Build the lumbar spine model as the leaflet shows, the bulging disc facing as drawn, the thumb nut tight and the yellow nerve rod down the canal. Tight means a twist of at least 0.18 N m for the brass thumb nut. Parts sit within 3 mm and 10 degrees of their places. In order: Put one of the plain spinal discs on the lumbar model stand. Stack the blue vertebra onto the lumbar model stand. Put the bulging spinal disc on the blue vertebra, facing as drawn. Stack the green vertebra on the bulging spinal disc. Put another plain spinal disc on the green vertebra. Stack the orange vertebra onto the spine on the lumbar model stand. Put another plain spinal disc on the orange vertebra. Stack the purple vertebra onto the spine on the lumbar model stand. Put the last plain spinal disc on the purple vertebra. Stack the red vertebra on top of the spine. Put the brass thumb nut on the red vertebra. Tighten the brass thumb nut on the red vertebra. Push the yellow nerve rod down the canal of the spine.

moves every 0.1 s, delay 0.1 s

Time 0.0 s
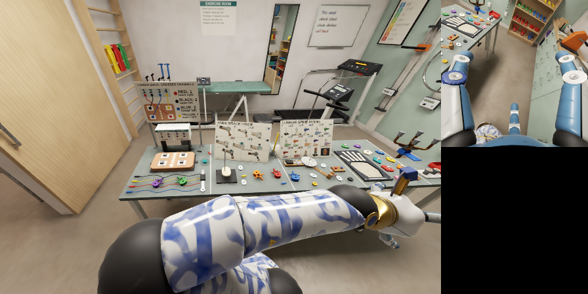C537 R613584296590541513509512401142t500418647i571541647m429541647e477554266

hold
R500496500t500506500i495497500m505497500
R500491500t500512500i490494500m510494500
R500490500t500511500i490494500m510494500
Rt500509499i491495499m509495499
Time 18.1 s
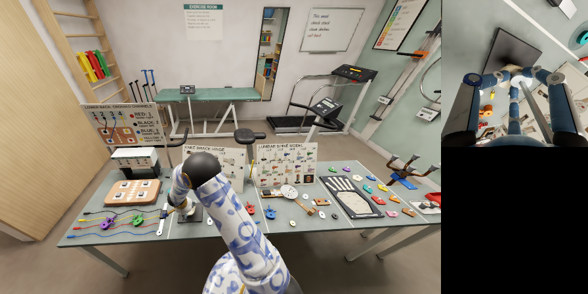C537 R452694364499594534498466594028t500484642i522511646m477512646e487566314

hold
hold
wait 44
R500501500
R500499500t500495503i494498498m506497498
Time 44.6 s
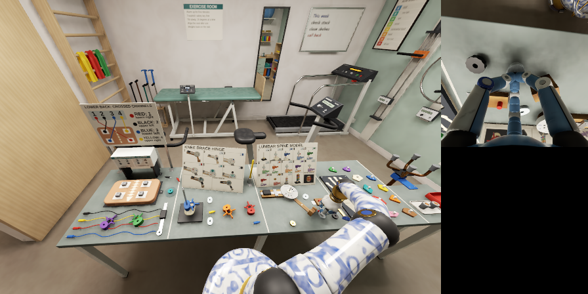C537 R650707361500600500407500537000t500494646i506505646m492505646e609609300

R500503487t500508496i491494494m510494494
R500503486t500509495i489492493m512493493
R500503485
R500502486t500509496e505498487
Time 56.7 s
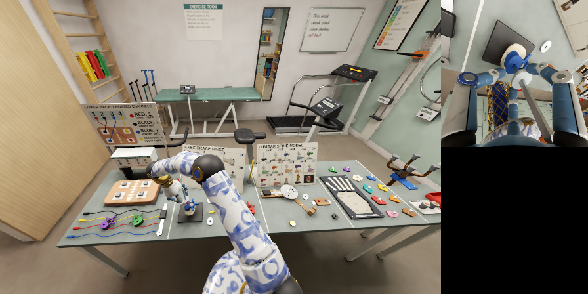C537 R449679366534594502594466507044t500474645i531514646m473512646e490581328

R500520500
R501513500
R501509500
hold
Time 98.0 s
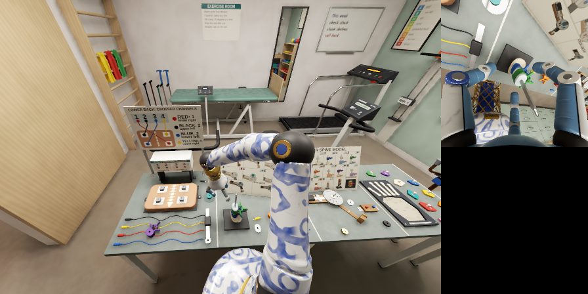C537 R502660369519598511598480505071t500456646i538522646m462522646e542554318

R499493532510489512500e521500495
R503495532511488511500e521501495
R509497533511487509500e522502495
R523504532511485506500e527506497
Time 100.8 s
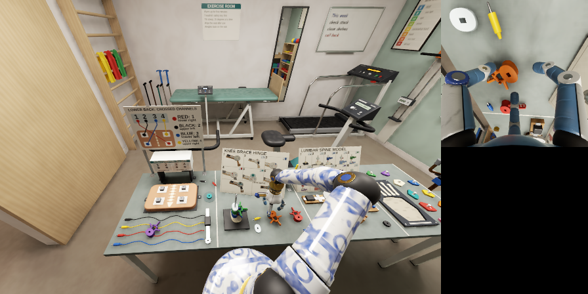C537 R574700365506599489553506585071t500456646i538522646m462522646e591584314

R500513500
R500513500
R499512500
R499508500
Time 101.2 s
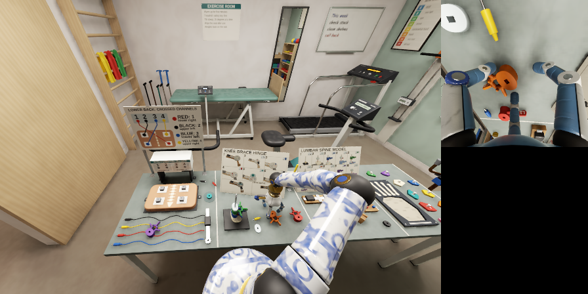C537 R574706365506599489553506585071t500456646i538522646m462522646e592588316

hold
hold
hold
Rt500505500i495498500m504497500
Rt500511500i491495500m509494500
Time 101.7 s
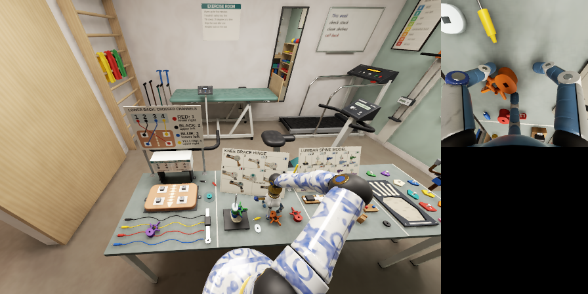C537 R574707365506599489553506585070t500457646i537521646m463522646e592589317

Rt500512500i490494500m510494500
Rt500512500i490494500m510494500
Rt500499500i490494500m499501500
Ri490494500
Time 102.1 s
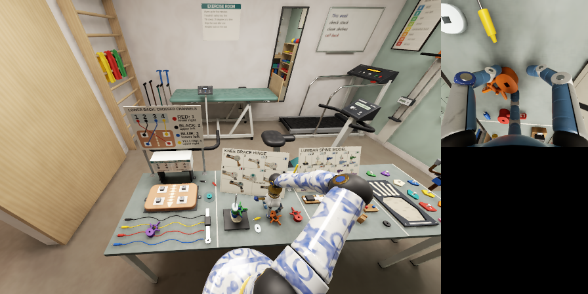C537 R574707365506599489553506585050t500466647i525514646m469519647e592589317

Rt500504499i499500500m504496499
Rt500510498i498499498m509493498
Rt500513497i495497496m514491496
hold
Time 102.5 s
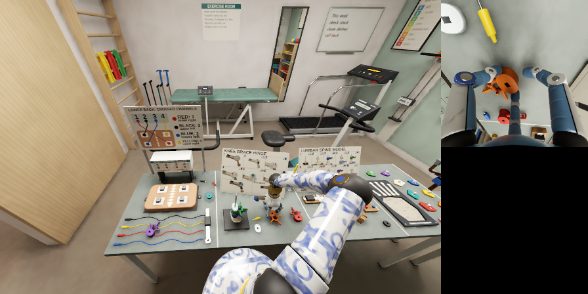C537 R574707365506599489553506585044t500468647i520511645m471520647e592589317

Rm511489496
hold
Rm509487496
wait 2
R500488500
R500475500m508486496
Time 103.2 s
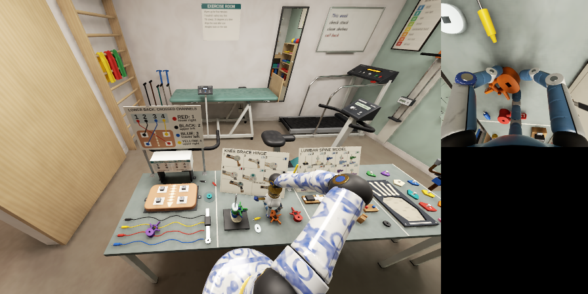C537 R574707365506599489553506585041t500468647i516509643m473521646e592588316

R496467499502498500500e499478486
R490465498505494500500e498474482
R482462496509488500500e495467477
R473459496513483500500
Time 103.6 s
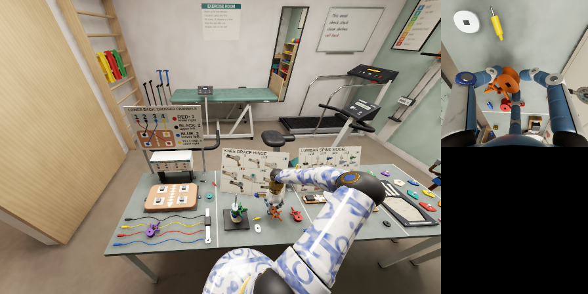C537 R571693365506600495548501588041t500468647i516509643m472520646e590576309

R467457495515480499500
R465457495515478498500
R463456494512477497500e479464472
R461454495508476496500e480470475
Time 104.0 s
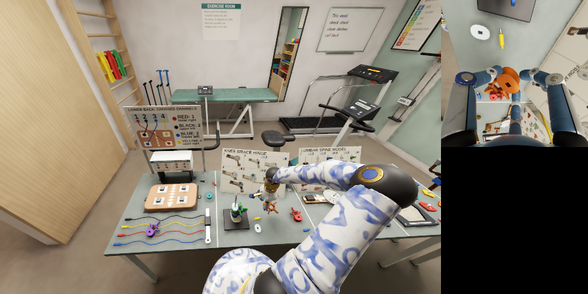C537 R558675365507598519520480596041t500468647i516509643m472520646e582558297

R460454497502477495500e482478483
R459455498497477494500e486486492
R457455499492477494500m508486496e491495502
R457455500489477495500
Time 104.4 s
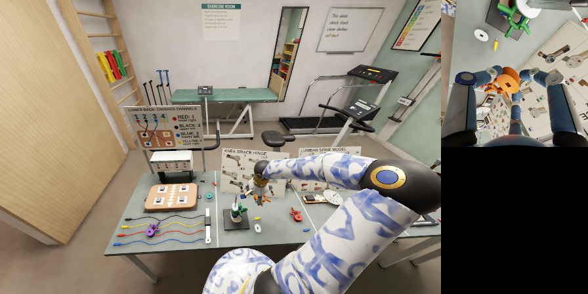C537 R541655363508597523486479597041t500468647i516509643m472520646e575551293

R455458500486477495500
R456462499486478495500
R462474499487483496500
R471486499490488496500e485508529
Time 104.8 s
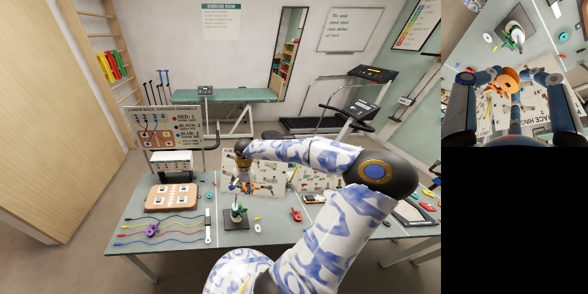C537 R523639362510599507455498589041t500468647i516509643m471520646e569552302

R484495500494494497500
hold
R499499500
R500499500
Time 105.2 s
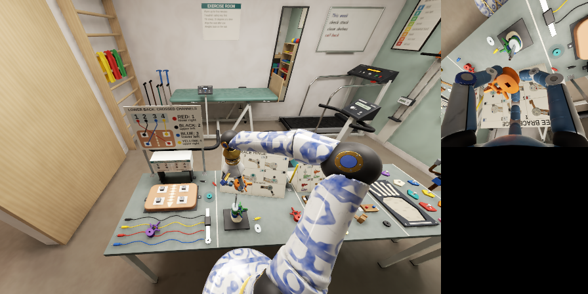C537 R517637362513599501449506586041t500468647i516509643m471520647e566554307

R500501499
R498507492499500500500
R497513486499501500500
R496514487499501500500
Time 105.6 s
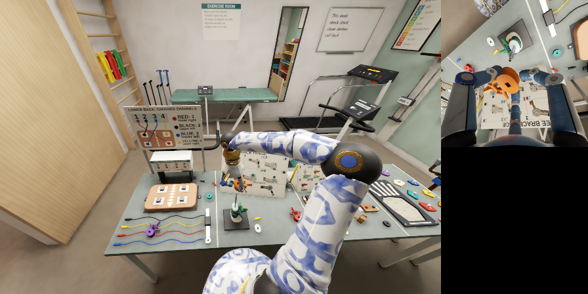C537 R516639360513599500449507586041t500468647i516509643m471520647e566554307

R498512491
R499509496m508486496
R500507498
R500506499
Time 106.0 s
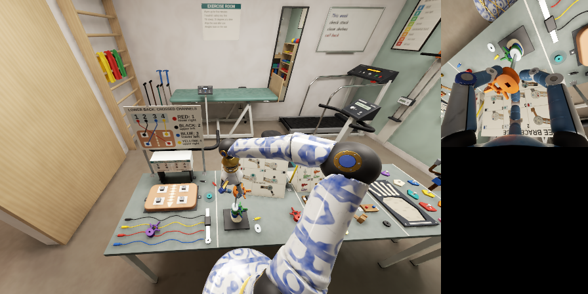C537 R516644357513599499450507586041t500468647i516509643m471519647e566554307

R500506500
R500505501
R500505500
hold
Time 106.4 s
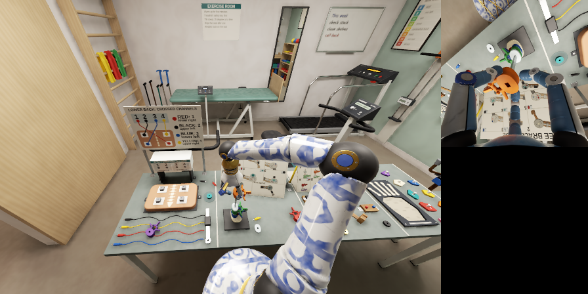C537 R516646357513599499449507586041t500468647i516509643m470519647e566554308

hold
hold
R500504500t500509498i502501501m507488497
R500509500t500508497i503502501m506489497
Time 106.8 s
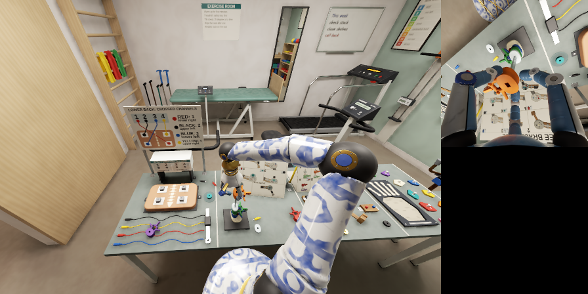C537 R516647357513599499450507586041t500468647i516509643m470519647e566555309

R500512500t500507498m506490498e501506508
R500513500i503502501e501507508
R500515500t500506498m506491498e500506508
R500517500500500499500i502501501e498506509
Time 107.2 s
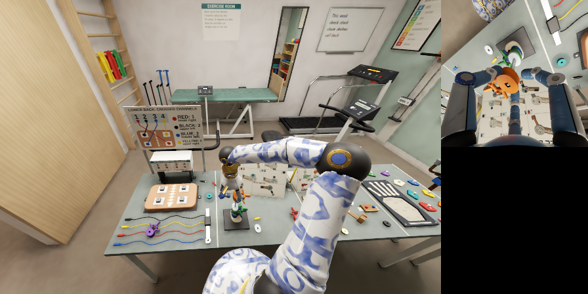C537 R516653357513599499449508586045t500468647i520511644m470519647e566557312

R500517500500500497500
R500518500500500494500m505491498
R499518499500500491500
R499518500501500490500t500506499m505492498
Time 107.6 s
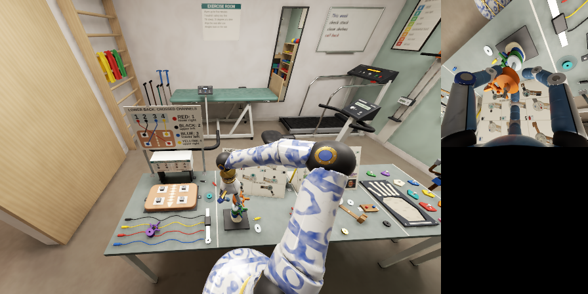C537 R516661357521598499450512586045t500468646i520512644m470519647e561559318

R499518500501500490500
R500518499500500491500
R500517499500500494500e490512515
R500515500
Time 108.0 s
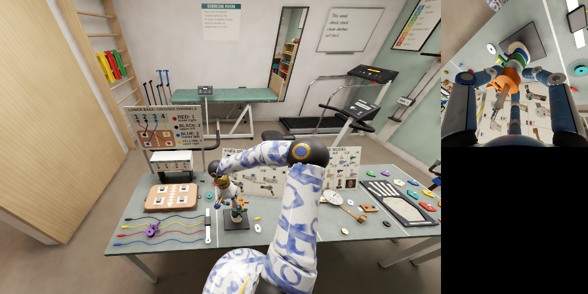C537 R516668357533594499452518586045t500468647i520512645m470519647e554563325

R500512500
R500509500
hold
hold
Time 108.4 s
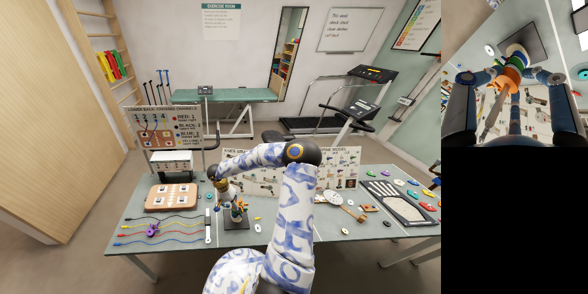C537 R516672357534594499452518586045t500468647i520512645m470519647e553565327

hold
R500500500t500503499m502496499
Rt500500499m501500500
Rt500499500i501501500m499500500
Rt500498500i502501500m498500500
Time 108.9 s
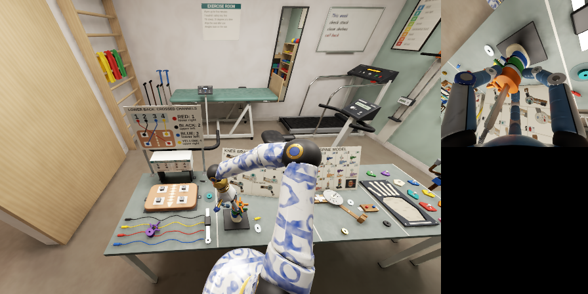C537 R516672357534594500452518586047t500466647i521512645m470521647e553565327

Rt500498500i503502500m498500500
Rt500497500i503502500m497501500
Rt500493500i511506501m494503500
Rt500494500i511506502m495501500
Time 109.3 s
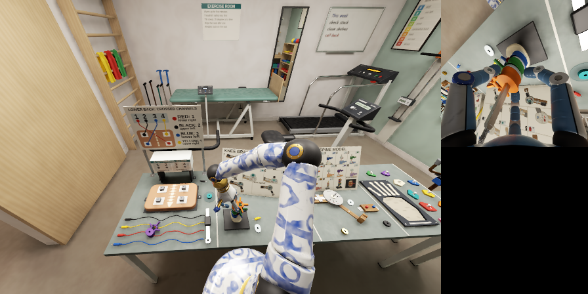C537 R516672357534594499452518586053t500464647i524514645m467521647e553565327

Ri509505502m498500500
Rt500499500i505503501m501498500
Rm501499500
hold
hold
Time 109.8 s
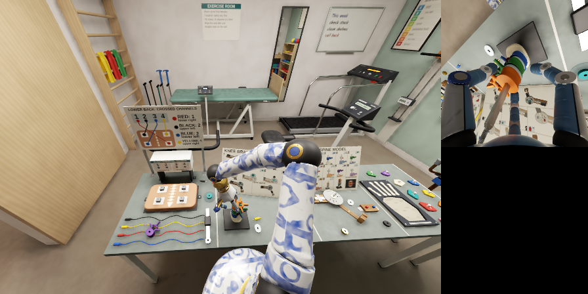C537 R516672357534594500452518586066t500459647i535520647m464521647e553565327

R495489500
R489477500
R480469499
R474467499501499501500i501501500e490489493
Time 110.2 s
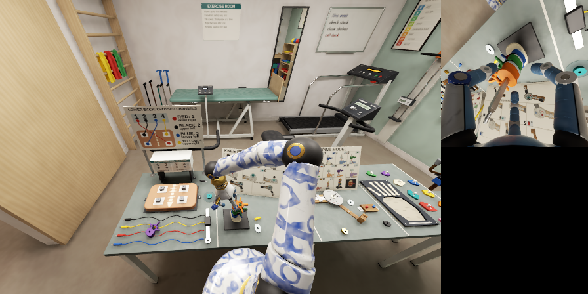C537 R511664357533594500452517586066t500459647i535520647m464521647e551561325

R480464499503496505500e502483483
R492463497506492510500e517477468
R502465496508490513500e527475458
R507469496508490513500e532480455
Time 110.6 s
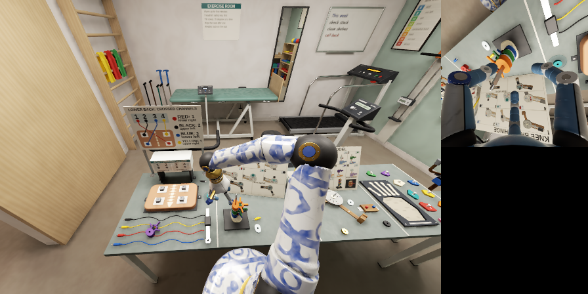C537 R505651356524597508444507583067t500459647i536521647m464521647e553556317

R512472497508489512500e537487455
R517476495508487512500e544498457
R531486492506483509500e555511460
R544499490504479505500
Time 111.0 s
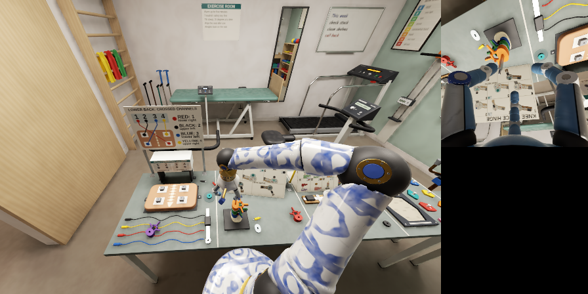C537 R511640355504597522431486571067t500459647i536521647m464521647e568550299

R550515489500480500500
R549527489496482496500
R547534489494483493500
R547536490494484493500
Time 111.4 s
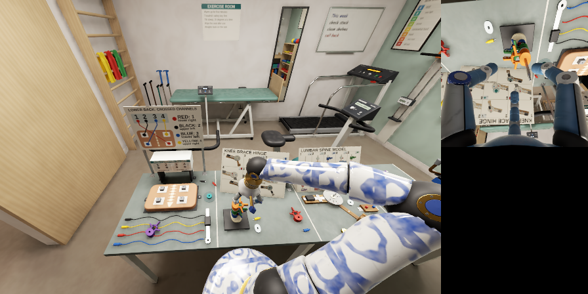C537 R531647350498598521414487549067t500459647i536521647m464521647e589560286

R543540490493484494500e523526496
R538545492493483495500e520529503
R530551494493482496500e517529510
R523555495493483497500e514530517
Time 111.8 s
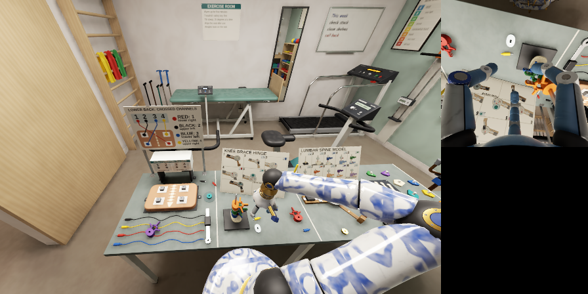C537 R548665346500599512404497527067t500459647i536521647m464521647e600572284

R516557497493483498500e512533522
R512555498494485499500e509534523
R508545499496488499500e506529519
R506532499497491499500
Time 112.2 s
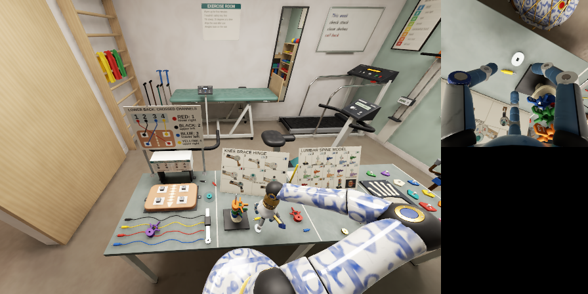C537 R555690344499600502400499502067t500459647i536521647m464521647e606589292

R503517499498495499500
R501506500
R500501500500500500500
hold
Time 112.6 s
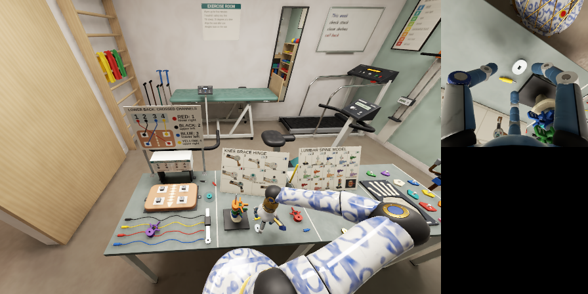C537 R556695344500600500400500497067t500459647i536521647m464521647e606591294

hold
R500510500
R501519500500501500500
R502523501e503517507
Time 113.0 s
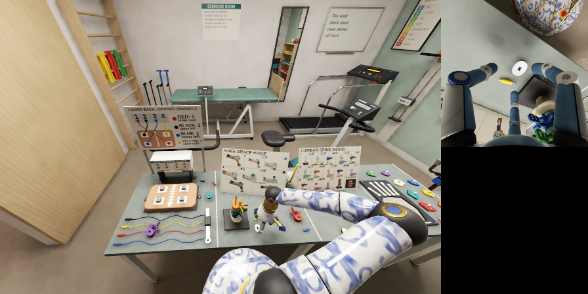C537 R556699344500600500400500498067t500459647i536521647m464521647e607594296

R502521501500501500500e503517506
R501518500e502514505
R500514500
R500512500
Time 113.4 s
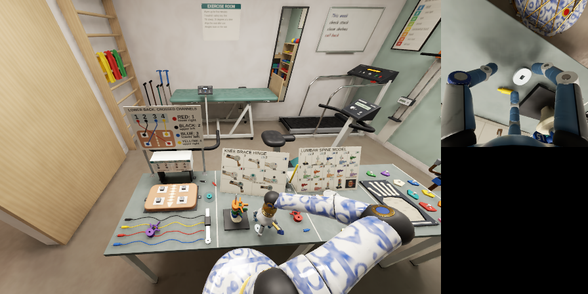C537 R557707344500600500400500499067t500459647i536521647m464521647e608600298

R500510500
R500506500
hold
hold
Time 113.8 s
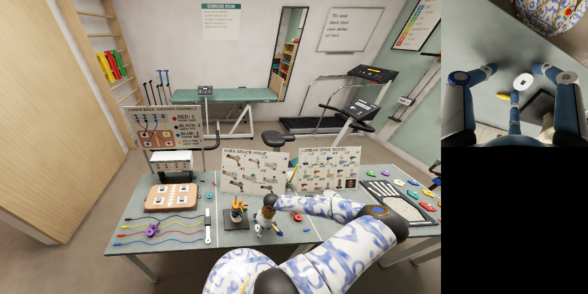C537 R557710344500600500400500499067t500459647i536521647m464521647e607601299

R500501500t500506500i495497500m505497500
R500502500t500511500i491494500m510494500
Rt500512500i490494500m511493500
Rt500513500i490494500m511493500
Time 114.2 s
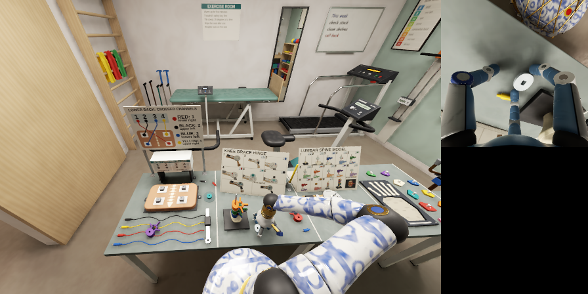C537 R557710344501600500400501499052t500467647i530517647m471517647e607601299

Rt500513500i500501500m500500499
Rt500500499i496499499m505498498
Rt500500498i491497497m509496496
Rt500502497i487494496m514493495
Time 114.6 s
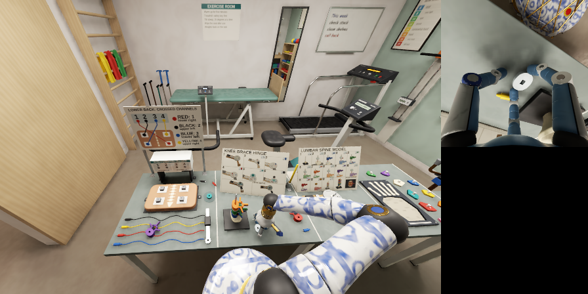C537 R557710344500600500400500499045t500475646i530516647m471515647e607601299

Ri487494496
hold
hold
R500493500
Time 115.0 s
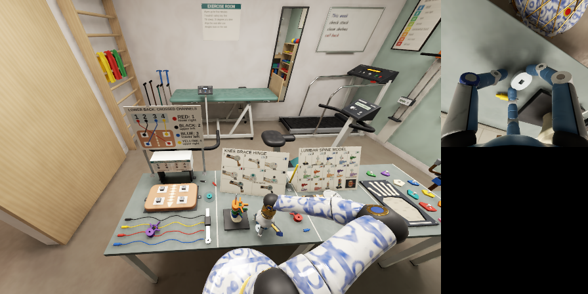C537 R557710344500600499400500499040t500478644i529514646m473510646e608602299

R500482500
R500472500501500500500e499482490
R500468500e499481488
R498463500502500499500e497476487
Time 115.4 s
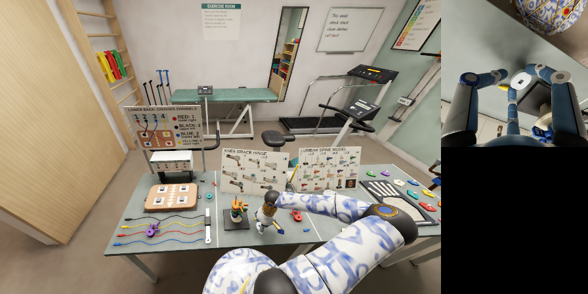C537 R556700344500600501400500499039t500478644i529512646m473510646e607595296

R496456501504500499500e494469484
R494450501505499498500e492465481
R494446502506499498500e490465478
R491446504506499499500e490469478
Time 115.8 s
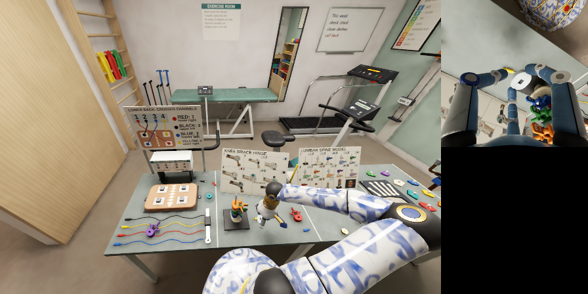C537 R554679345502600508400503498039t500478644i529512646m473510646e604581288

R488446505505499499500e490473481
R485448507505499500500
R481449509504499500500
R477450511503499501500
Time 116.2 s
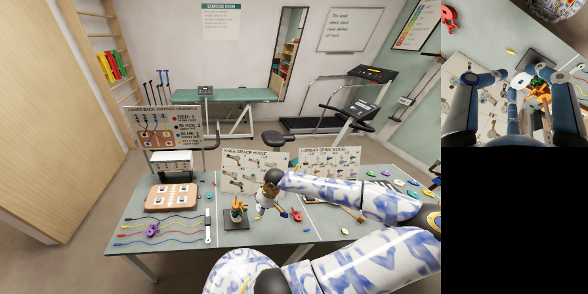C537 R548657348503599516400504497039t500478644i529512646m472510646e599570282

R473452514503498502500
R468457517501498502500e486489517
R464463519498499502500
R460478522493499502500
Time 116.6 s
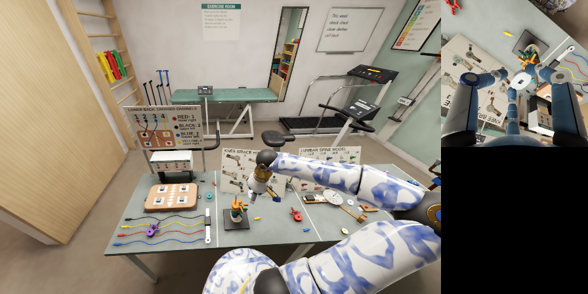C537 R535638354501599517400501496039t500478644i529512646m472510646e592564288

R459494522489499503500
R466504519489499502500
R475506513492500501500
R486504507496500501500
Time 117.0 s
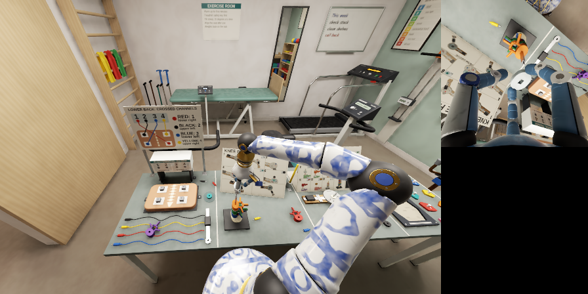C537 R521638361498600502400499494039t500478644i529512646m472510646e581564306

R495502502
hold
hold
hold
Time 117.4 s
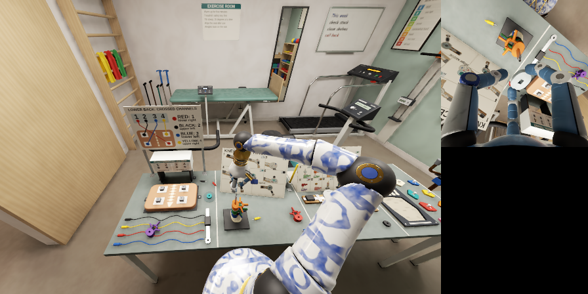C537 R520639362498600501400498494039t500478644i529512646m472510646e581564308

hold
hold
R504507494499498502500e510508498
R508514488498497504500
R509515488499498504500
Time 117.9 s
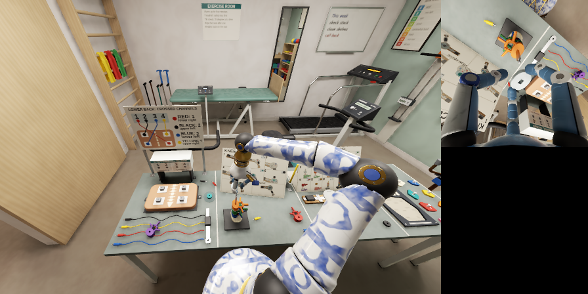C537 R521642360495600500400495492039t500478644i529512646m472510646e584567306

R506512491499499503500
R502509496
R501507499
R500506500
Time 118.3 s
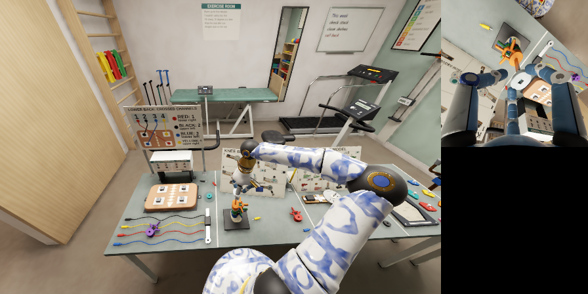C537 R523646358492600499401492491039t500478644i529512646m472510646e587569305

R500506500
R500506500
R500505500
hold
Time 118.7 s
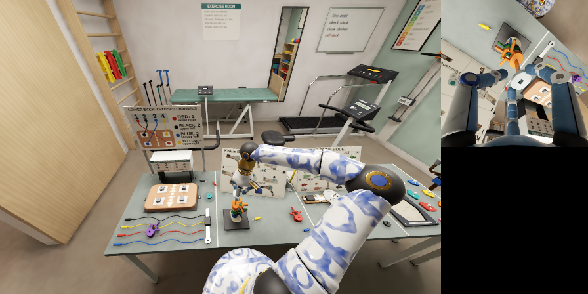C537 R523648358492600499401492491039t500478644i529512646m473510646e587569306

R500501500
hold
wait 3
R500504500
R500508500
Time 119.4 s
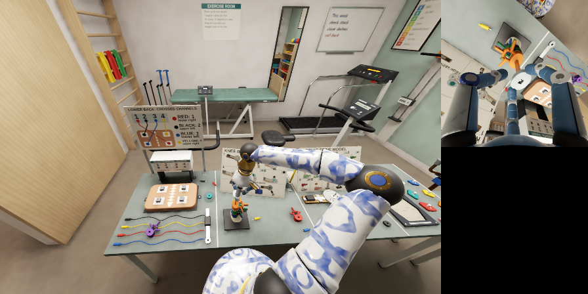C537 R523649358492600499401492491039t500478644i529512646m472510646e587570306

R500510500
R500511499
R500514499
R500519500e503509507
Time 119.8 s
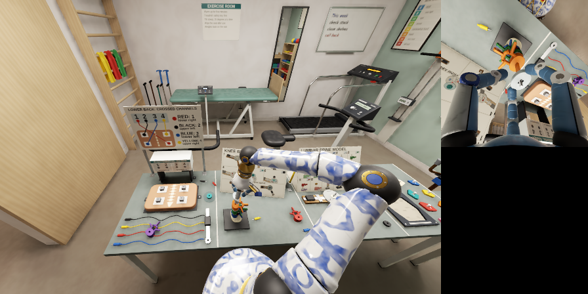C537 R523654358492600499401492491039t500478644i529512646m472510646e587571308

R500524500e503512509
R500525500
R500520500
R500513500
